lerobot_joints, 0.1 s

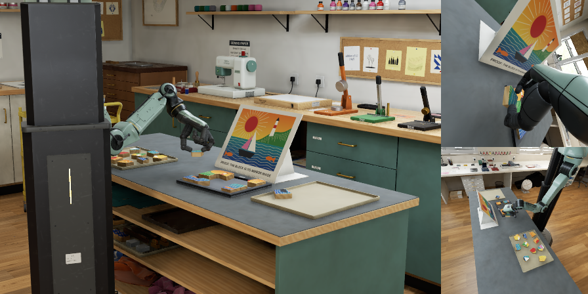R joints 57 24 97 -44 -106 26, 253 -521 86, -37 13 -92, -34 -94 0, 19, tips 22 29 130, 23 81 131, 8 53 79, -13 51 69. Torso joints 652. Base. Camera -2118 150 599, 93 -30 -20, -31 -95 0
{"j1.pos": 56.8, "j2.pos": 24.1, "j3.pos": 97.1, "j4.pos": -44.0, "j5.pos": -106.4, "j6.pos": 26.5, "grip.pos": 17, "thumb_x.pos": 22.2, "thumb_y.pos": 28.8, "thumb_z.pos": 129.5, "index_x.pos": 22.8, "index_y.pos": 81.5, "index_z.pos": 130.8, "middle_x.pos": 7.9, "middle_y.pos": 52.8, "middle_z.pos": 78.7, "ring_x.pos": -13.3, "ring_y.pos": 50.7, "ring_z.pos": 69.4, "t1.pos": 651.9, "forward.pos": 0.0, "left.pos": 0.0, "turn_left.pos": 0.0}

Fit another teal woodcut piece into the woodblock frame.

{"j1.pos": 56.8, "j2.pos": 24.0, "j3.pos": 97.3, "j4.pos": -44.0, "j5.pos": -106.4, "j6.pos": 26.4, "grip.pos": 4, "thumb_x.pos": 22.6, "thumb_y.pos": 31.0, "thumb_z.pos": 128.3, "index_x.pos": 23.1, "index_y.pos": 76.7, "index_z.pos": 128.9, "middle_x.pos": 7.9, "middle_y.pos": 53.3, "middle_z.pos": 78.4, "ring_x.pos": -13.4, "ring_y.pos": 50.7, "ring_z.pos": 69.5, "t1.pos": 651.9, "forward.pos": 0.0, "left.pos": 0.0, "turn_left.pos": -5.7}
